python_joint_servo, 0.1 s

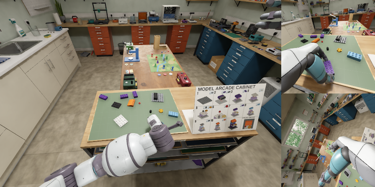R joints 26 60 38 136 -111 83 -54, 519 -417 617, 72 69 -12, 61 -70 -38, 119, tips 21 -14 152, 30 130 154, 6 130 155. L joints 39 15 -68 120 -11 -99 105, 501 -150 37, 22 -38 -90, -87 -49 -1, 39, tips 21 -19 153, 22 -101 155, 8 -54 93. Torso joints 546. Camera 141 -6 669, 72 -5 -69, -7 -100 0
right.servo_j([0.452, 1.053, 0.655, 2.373, -1.931, 1.445, -0.950])
right.gripper.move(0.119)
right.move_thumb(0.021, -0.014, 0.152)
right.move_index(0.030, 0.130, 0.154)
right.move_middle(0.006, 0.130, 0.155)
left.servo_j([0.676, 0.258, -1.189, 2.088, -0.194, -1.726, 1.831])
left.gripper.move(0.039)
left.move_thumb(0.021, -0.019, 0.153)
left.move_index(0.022, -0.101, 0.155)
left.move_middle(0.008, -0.054, 0.093)
torso.move(0.546)

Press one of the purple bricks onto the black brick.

left.gripper.move(0.037)
left.move_thumb(0.022, -0.024, 0.153)
left.move_index(0.022, -0.095, 0.154)
left.move_middle(0.008, -0.054, 0.092)
